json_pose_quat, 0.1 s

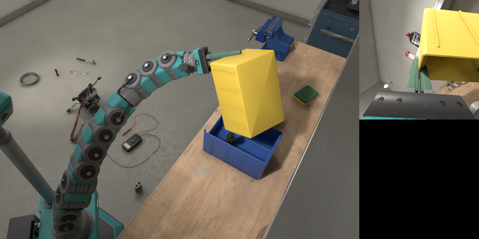R 746 148 1234, 81 -41 41, 16 -51 -84, 3. Camera 423 -513 1806, 13 61 -78, 98 -20 1
{"arm": {"position": [0.746, 0.148, 1.234], "rotation": [0.291, -0.368, 0.400, -0.787], "gripper": 0.003}}

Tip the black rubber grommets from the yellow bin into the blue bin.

{"arm": {"position": [0.748, 0.169, 1.222], "rotation": [0.256, -0.352, 0.357, -0.826], "gripper": 0.000}}
